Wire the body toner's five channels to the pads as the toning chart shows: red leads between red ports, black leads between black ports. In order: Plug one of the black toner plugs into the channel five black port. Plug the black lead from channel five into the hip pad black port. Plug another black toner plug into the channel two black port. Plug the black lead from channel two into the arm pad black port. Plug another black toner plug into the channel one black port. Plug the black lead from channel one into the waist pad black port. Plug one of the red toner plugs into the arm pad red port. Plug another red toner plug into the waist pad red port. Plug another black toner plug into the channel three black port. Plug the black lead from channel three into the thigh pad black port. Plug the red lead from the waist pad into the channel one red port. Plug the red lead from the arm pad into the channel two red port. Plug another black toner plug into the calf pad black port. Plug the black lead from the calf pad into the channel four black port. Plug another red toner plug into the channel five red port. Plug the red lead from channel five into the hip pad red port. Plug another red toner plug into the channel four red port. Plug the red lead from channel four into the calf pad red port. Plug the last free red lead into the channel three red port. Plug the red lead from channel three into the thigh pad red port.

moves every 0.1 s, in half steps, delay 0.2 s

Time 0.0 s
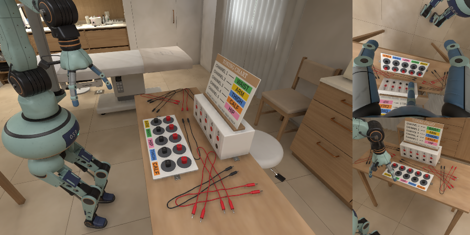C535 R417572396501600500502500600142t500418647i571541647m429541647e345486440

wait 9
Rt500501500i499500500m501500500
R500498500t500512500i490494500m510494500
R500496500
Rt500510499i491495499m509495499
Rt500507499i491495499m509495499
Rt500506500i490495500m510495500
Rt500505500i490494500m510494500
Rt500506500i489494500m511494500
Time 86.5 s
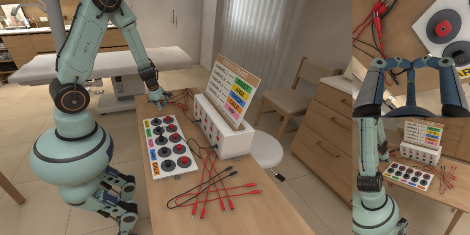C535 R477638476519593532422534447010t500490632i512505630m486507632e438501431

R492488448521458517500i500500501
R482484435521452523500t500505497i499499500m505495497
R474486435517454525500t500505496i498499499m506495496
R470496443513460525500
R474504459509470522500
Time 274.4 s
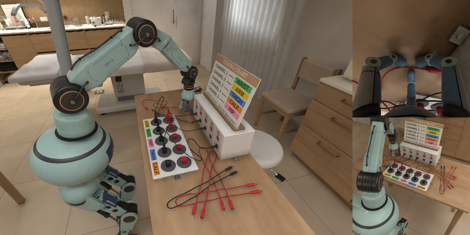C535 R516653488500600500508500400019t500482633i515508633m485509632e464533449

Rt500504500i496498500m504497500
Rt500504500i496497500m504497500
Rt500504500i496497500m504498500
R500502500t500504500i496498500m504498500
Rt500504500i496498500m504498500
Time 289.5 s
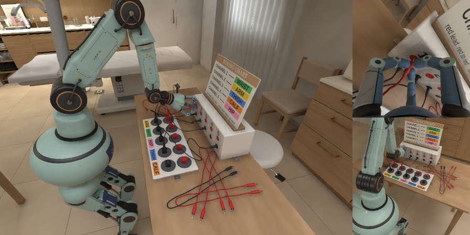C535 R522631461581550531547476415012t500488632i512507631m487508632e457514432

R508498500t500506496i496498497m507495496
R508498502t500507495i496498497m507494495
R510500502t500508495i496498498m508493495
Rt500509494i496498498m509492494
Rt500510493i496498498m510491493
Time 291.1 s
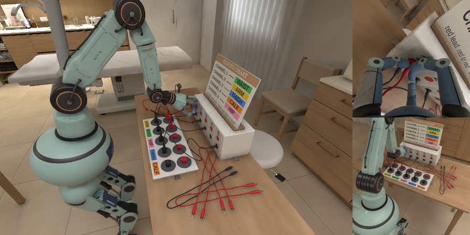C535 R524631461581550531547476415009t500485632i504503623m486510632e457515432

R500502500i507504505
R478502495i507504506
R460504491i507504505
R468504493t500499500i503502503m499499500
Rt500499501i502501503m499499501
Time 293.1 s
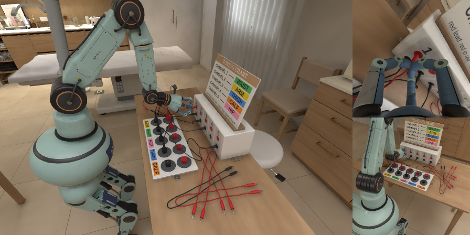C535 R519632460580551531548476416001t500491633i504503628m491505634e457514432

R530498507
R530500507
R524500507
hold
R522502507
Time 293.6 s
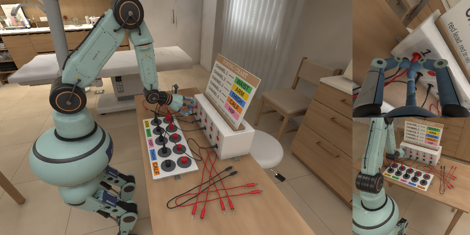C535 R520632460580551531548476416001t500490633i504503628m490505634e457514432

R512500504
R500500500t500520483i482488482
R502500500t500514488i488492489m520489480
R506502502t500501496i502499500m506497492
Rt500492500i512505505m495504498
R506498502t500490501i514506506m493505499
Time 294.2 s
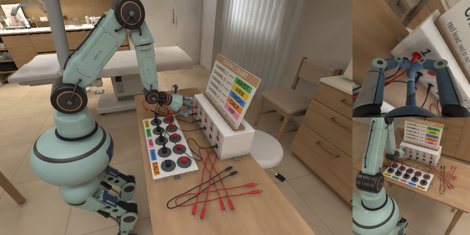C535 R520632460581550531547476415001t500490632i503503627m490505634e457514432

R496492498t500491501i514507506m493505500
R488484494t500497501
R486484493i502501501m499501500
R490490496t500501500i499500500
R496494498i498499499
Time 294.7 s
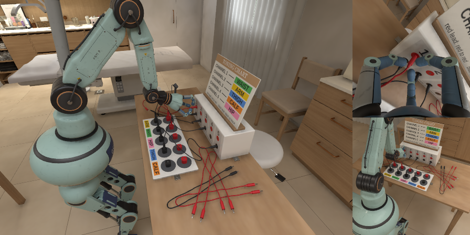C535 R518629459581550531547476415024t500481633i518510633m483510632e455512431

hold
hold
hold
R490488496
R478472495500500502500
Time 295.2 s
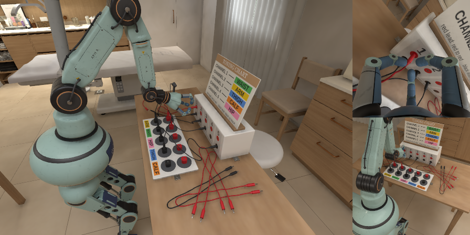C535 R518628459581550531547476415022t500481633i517509633m484510632e454511431

R461448515496500510500
R446428540493502518500
R438430554503510524500
R434444556513520527500
R438462552519528529500
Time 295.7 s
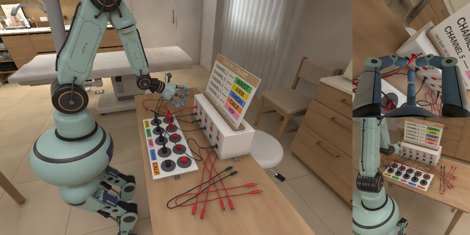C535 R504613467575561528546484413022t500481633i516509633m484510632e434497426

R440472550523532529500
R438478550525532529500
R434486548525530529500
R430492549521532525500
R428502547511532520500
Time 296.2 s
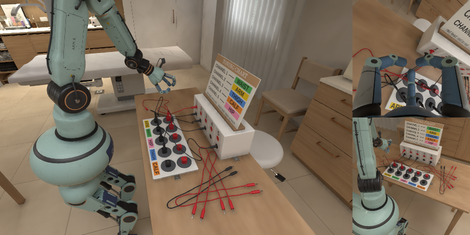C535 R488607480565572523522511403022t500481633i516509633m484510632e420491423

R426510545503532520500
R424518541495534520500
R418528541489538524500
R415538539485542527500
R413550535479544529500
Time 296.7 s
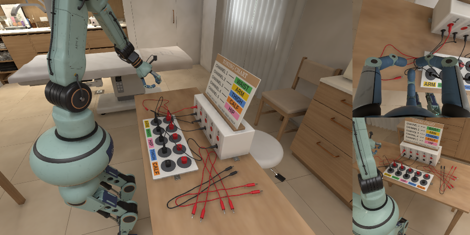C535 R466610492555584505487514402022t500481633i516509633m484510632e417493433

R417562531475544531500
R427578523477542531500
R443588516481538529500
R466586509487534522500
R486574503495528514500
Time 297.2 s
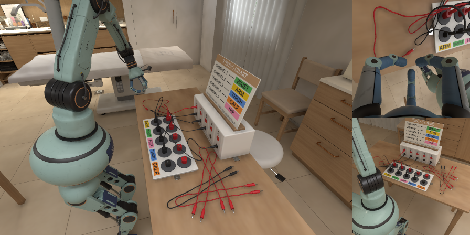C535 R443631500522593470448485416022t500481633i516509633m484510632e420507459

R498550500500518506500
R500524498500508502500
R500510498
hold
hold
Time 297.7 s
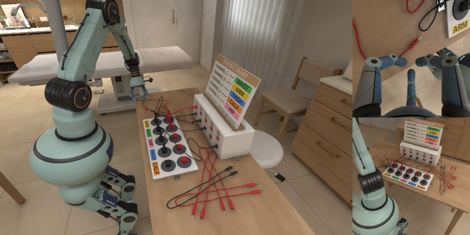C535 R441641500514593466439481423022t500481633i516509633m484510632e423515467

hold
R517514485502504500500
R533530471500506500500
R533534471500506500500
R527534479500506500500
R517530487
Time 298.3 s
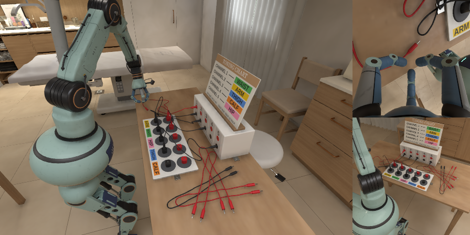C535 R446645496513593466437482425022t500481633i516509633m484510632e427517467

R510528490
R506524494
R502518498
hold
R500508500500502500500
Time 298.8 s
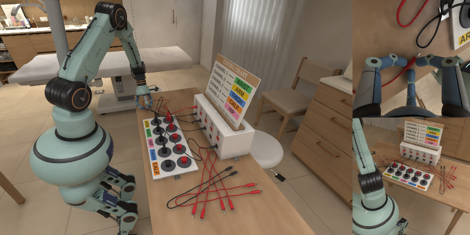C535 R450653493513593466435482426021t500482632i517509632m484510632e430521469

Rt500502499i497499499m503498498
R500506498500500500500t500504498i494497497m506496496
Rt500505497i491496496m508495495
Rm505497497
Rt500496503i503502505m495502504
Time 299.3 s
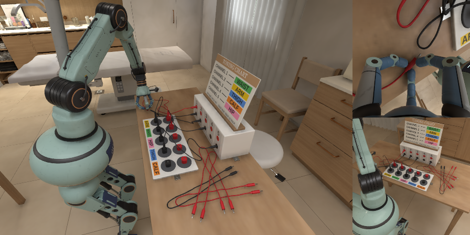C535 R450653493513593466435482426013t500486630i514507629m488507630e431521469

Rt500495503i506504506m494502504
Rt500496503i501501506m496501503
Rt500498501i500500504
R500506500i499499503m499500501
Ri498499502
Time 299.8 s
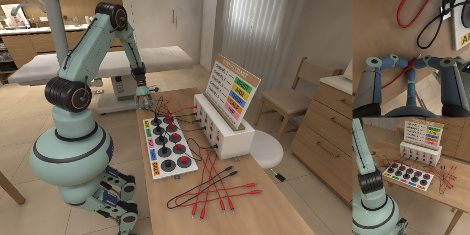C535 R450653493513593466435482426016t500482632i512507630m485508632e430521469

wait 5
Rt500502500i500500502m502499499
Rt500504498i498499500m505497497
Rt500505498i496498499m507496496
R498504502i496497499
R496492506
R494478510t500503499
R491464514i500500502m502497499
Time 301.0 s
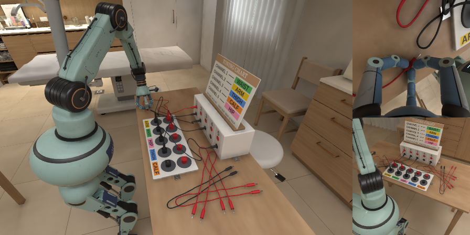C535 R449652493513593466435482426009t500486631i509505629m489507631e430521469

R489456518i500501502
R487452520
R489456518
R494476510t500502499i500500501m501497499
hold
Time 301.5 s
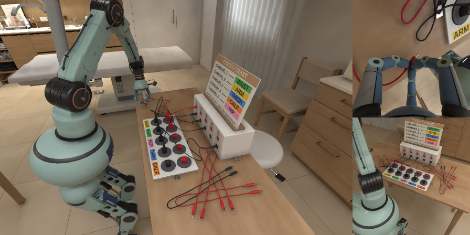C535 R447642497513593466435482426009t500486632i509505630m489507631e426515465

hold
Rm501497499
hold
hold
hold
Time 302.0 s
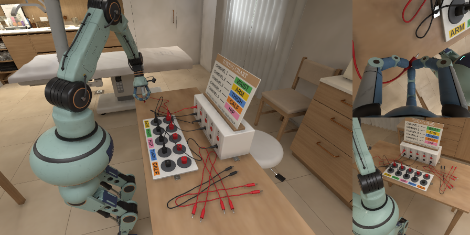C535 R446640498513593466435482426009t500486632i509505631m489507632e426515465

hold
hold
hold
hold
R528460493508486488500
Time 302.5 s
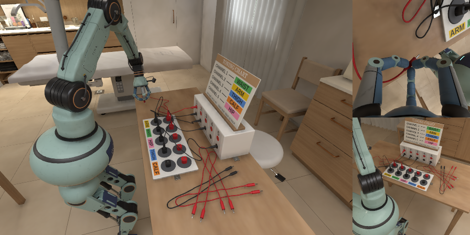C535 R446640498513593466435482426009t500486632i509505631m488506632e426515465

R556422488517472479500
R569412481519464473500m502498498
R575420477517460469500i499499499m503497498
R581430473521460467500t500503499
R585440467525462469500t500504498i498499498m504496497
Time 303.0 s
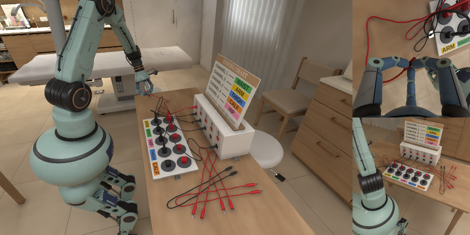C535 R459624495533592482451501413009t500486632i509505631m488506632e423501448

R584450461523466473500i497499498m505496496
R580462457519470477500t500504497i497498498m505495496
R574472455511474478500i498499499
R572480449503478478500
R568488444497482476500i500500501
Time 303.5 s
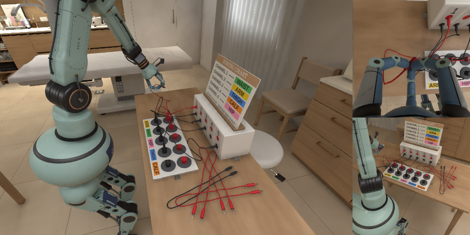C535 R484609485558580515487528405006t500487632i506503629m489507632e421492427

R562496442493484478500
R554504440491484480500
R548512438491484482500
R547520432485480483500i501500501m505494495
R545530426477474485500i502501502m504495496
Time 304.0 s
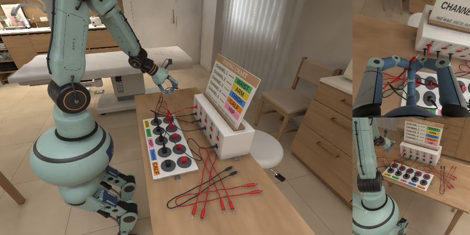C535 R501609468570569521507522403006t500486632i506504629m489507632e424492422

R539540425471468483500i503502503
R533548427467464481500i503502503
R536562433467468479500
R540572443469474477500i500500501
R541570464471480477500
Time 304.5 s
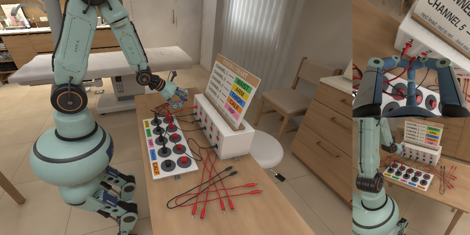C535 R511619449574564523534495406008t500486632i508505631m489507632e440499421

R537556481475486479500i499499499
R522536493483492485500t500505497i498499499m505495496
R512518498490498492500i499499499m504495496
Rt500504497i500499500m503496497
Ri501500501
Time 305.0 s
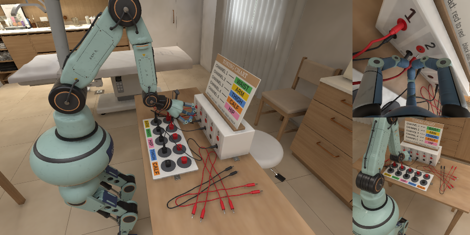C535 R520634442581555520544467416008t500486632i508505631m489506632e458513424

R500500500
hold
R502500500
R508494506
R512490510
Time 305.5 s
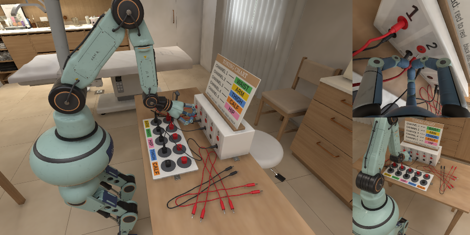C535 R520634442581555520543467416008t500486632i509505632m489507632e458513425

R514498507
R512506498
R512508496
R510504498
R508502500500498500500i499500500
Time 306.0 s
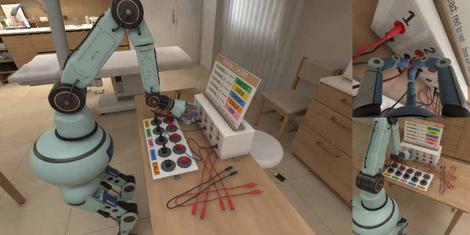C535 R524634443581555520543467416009t500486632i509505632m489506632e459513425

R506500500500498498500i498500499m505496496
R506496500496498496500t500505497i498499499
R504494502494496496500t500505496m506496496
R504492502494494496500
R504490502492494494500
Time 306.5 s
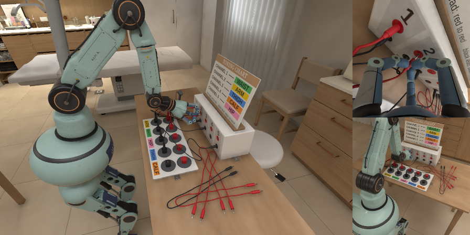C535 R525633443582554520544465418008t500486632i508504630m488506632e459514425

R506490502492494494500
R506490504494496494500i498499498m505496496
R506492502496498496500t500504498i499500499m504496497
R506494502i499499499
R506498502m505496496
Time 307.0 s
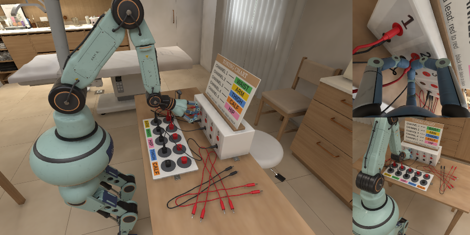C535 R525631444583551521546457422006t500487631i506504629m489507632e458513425

R506502502
hold
hold
hold
R512500502t500509494i494497495m511492491
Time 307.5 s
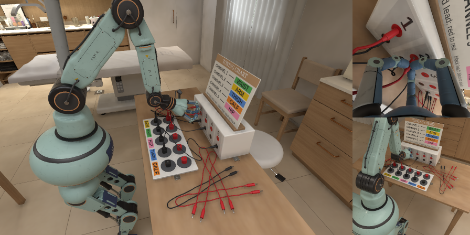C535 R526631444583551521546457422006t500487631i506503629m489507631e458513425

R520500505i492496494m512492491
R516500505t500503498i497499498m504497497
Rt500499500i502501501m499501500
R508500502t500497500i504502502m498502500
Rt500497500m498502500
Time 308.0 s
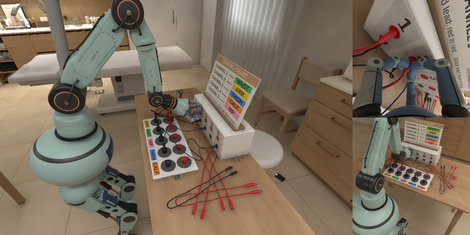C535 R528630444583551521546457422007t500486631i505503627m488507631e458513425

Ri504502502
R500502500
R484504497t500501500i504502502
R468508495i504503503
R472506495i505503502
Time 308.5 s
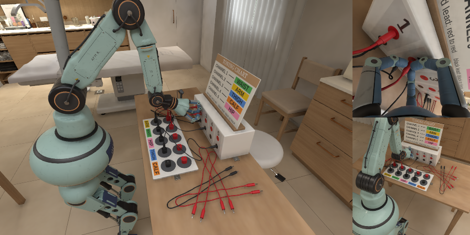C535 R527631444583551521546457422012t500483631i508504629m486508631e459514425

R484502497t500499501i505503502m499500501
R494500498i504502502
Ri502502502
Ri501501501
Rt500505501i496498501m504498501
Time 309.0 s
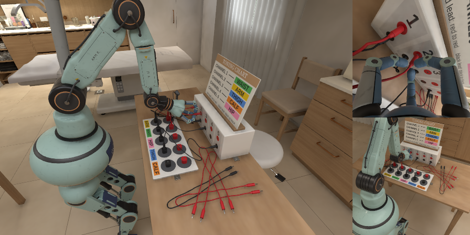C535 R523632443583551521546457422017t500483632i514508632m485508632e459514425

Rt500505500m504498500
Rt500505500m505498500
Rt500505500i495497500m505498500
Ri499500500m504498500
Rt500500499i499499499m501499499
Rt500508494i488493491m511493491
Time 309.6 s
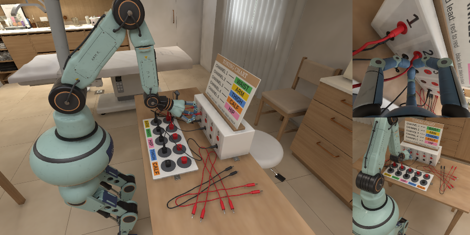C535 R523632443583551521546457422006t500489633i510506634m490506633e459514425

Rt500514490i481489484m518489484
Rt500515489i481489483m519489483
R506502502t500513491i483490486m517490486
R510502504t500513490i483490486m517490485
R516500505m518490484
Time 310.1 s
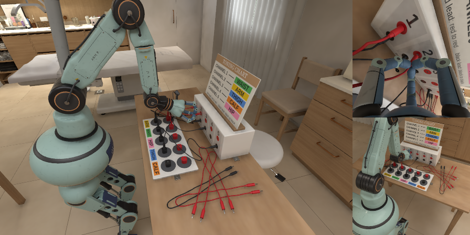C535 R523632443583551521546457422004t500490633i508505632m491505633e459514425

R524500507t500514489i485491488m518489483
R528498507m519489483
R530500509i484491487m520489482
R528502509t500516488
R524502507t500514490i486492489m519489484
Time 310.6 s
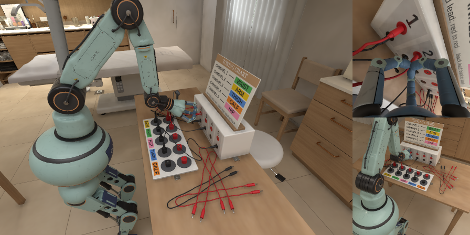C535 R524631444583552521546457422001t500490632i505503629m491505632e459514425

Rt500512492i488493492m516491487
R522504507t500510494i491495495m513493491
R510504504t500507496i495497498m510495494
R500502502t500505497i496498499m508496495
Rt500502498i500500501m504498497
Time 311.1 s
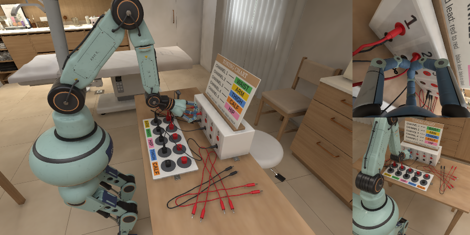C535 R524631444583551521546457422001t500490632i505503629m491505633e459514425

R506502502t500496499i506503502m498501498
R508502502t500492500i510506503m494504500
R504500502t500492500i511506503m493504500
R496492500t500495501i511506505
R488484496i504502502
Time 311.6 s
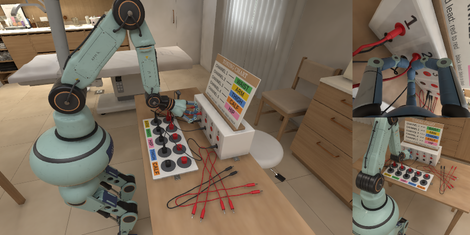C535 R524631444583551521546457422018t500482632i514508632m485508632e459514425

R486484495
R490488498
R496494500
Ri499500500
R500500500
